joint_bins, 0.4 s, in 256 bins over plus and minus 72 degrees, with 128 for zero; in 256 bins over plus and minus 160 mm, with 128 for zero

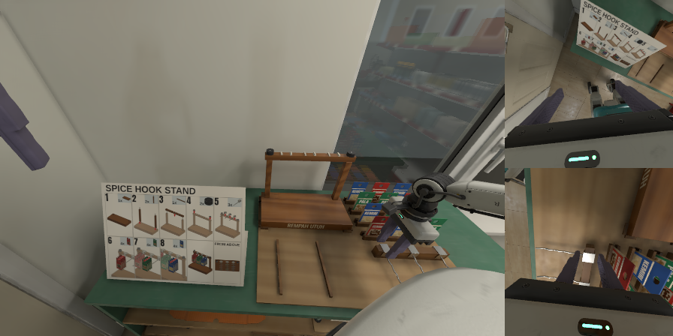R joints 85 114 -111 108 -96 65 -63, 206 -578 838, 0 0 -100, 84 -54 0, 44. L joints 149 25 -118 81 140 -101 47, 414 150 1279, 0 0 -100, 0 -100 0, 128. Torso joints 400. Base. Head -30 36. Camera 146 -44 1385, 70 -41 -59, -50 -87 0

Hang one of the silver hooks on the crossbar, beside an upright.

128 127 127 127 128 127 128 36 128 128 128 128 128 128 128 255 128 128 128 128 128 128
